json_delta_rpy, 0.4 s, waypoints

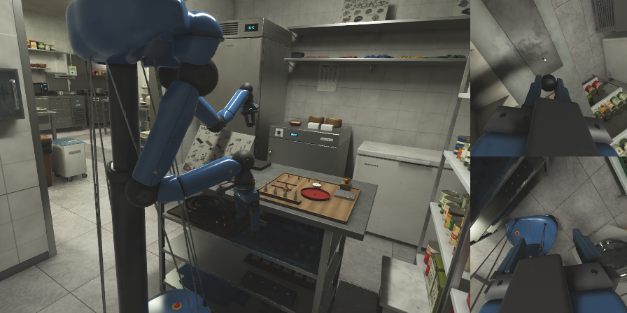R 269 -215 918, 15 0 -99, 8 -100 1, 94. L 620 525 1143, 28 16 -95, 96 -7 27, 29. Base. Camera -126 -982 1383, 38 89 -26, 92 -38 5

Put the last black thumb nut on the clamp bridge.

{"right": {"position": {"x": -0.1, "y": 0.1, "z": 0.1}}, "left": {"position": {"x": -74.3, "y": 129.1, "z": -0.9}, "rotation": {"roll": -4.6, "pitch": 3.9, "yaw": 24.4}, "grip": 0.00}}
